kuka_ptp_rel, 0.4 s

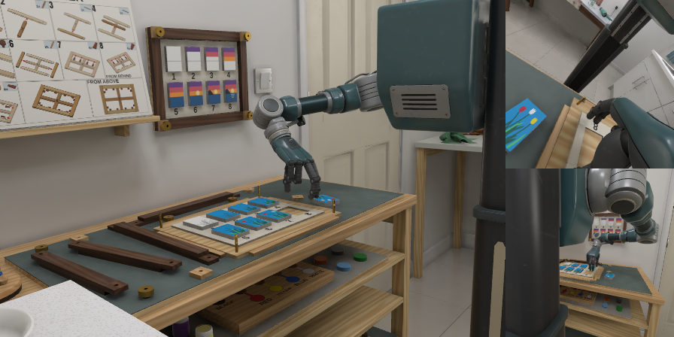R joints 71 28 -88 93 109 -95 -107, 402 -25 70, 0 1 -100, -99 14 0, 78, tips 15 0 124, 24 93 125, 7 93 126, -10 40 63, -21 39 59. Torso joints 701. Base. Camera -322 891 357, 68 -70 -19, -72 -69 -4

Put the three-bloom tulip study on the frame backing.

PTP_REL {A1 -0.62, A2 12.73, A3 0.52, A4 3.25, A5 0.78, A6 0.20, A7 -3.08}
GRIP(77.9)
SET_ring({ring_x 0.0, ring_y -0.1, ring_z 1.6})
SET_torso({t1 -0.9})
